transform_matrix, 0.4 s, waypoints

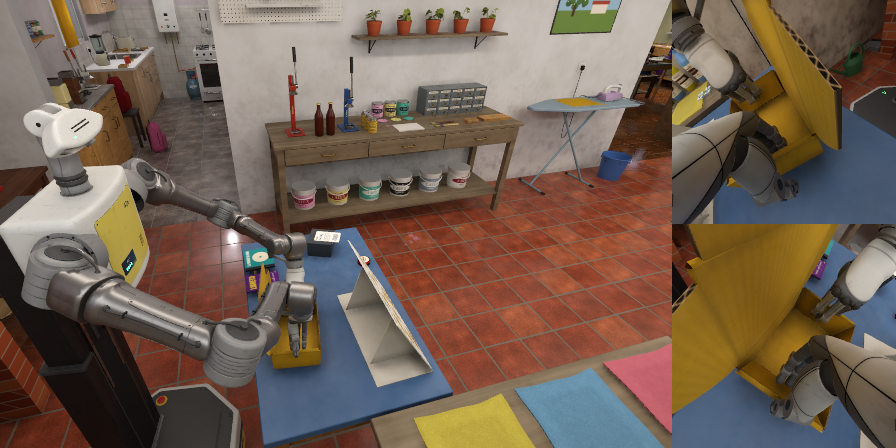R 542 -84 854, -7 -45 -89, -4 89 -45, 26, tips 15 29 135, 24 68 135, 6 74 135, -12 47 120. L 535 142 830, -6 13 -99, -4 99 14, 36, tips 14 -25 134, 25 -77 136, 6 -78 136, -11 -28 84. Base. Camera 570 -867 1821, 11 83 -54, 99 -13 0
right matrix: -0.997 -0.040 -0.068 0.542 -0.005 0.893 -0.449 -0.084 0.079 -0.448 -0.891 0.854; gripper: 0.026; thumb: 0.015 0.029 0.135; index: 0.024 0.068 0.135; middle: 0.006 0.074 0.135; ring: -0.012 0.047 0.120
left matrix: -0.997 -0.041 -0.064 0.535 -0.049 0.990 0.132 0.142 0.058 0.135 -0.989 0.830; gripper: 0.036; thumb: 0.014 -0.025 0.134; index: 0.025 -0.077 0.136; middle: 0.006 -0.078 0.136; ring: -0.011 -0.028 0.084
base: 0.000 0.000 0.000

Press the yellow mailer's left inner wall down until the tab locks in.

right matrix: -0.997 -0.028 -0.072 0.540 0.011 0.870 -0.493 -0.079 0.076 -0.493 -0.867 0.857; gripper: 0.007; thumb: 0.016 0.039 0.132; ring: -0.011 0.038 0.114
left matrix: -0.996 -0.038 -0.075 0.535 -0.048 0.990 0.134 0.143 0.070 0.137 -0.988 0.826; gripper: 0.037; thumb: 0.015 -0.024 0.134; index: 0.025 -0.078 0.136; ring: -0.011 -0.029 0.086
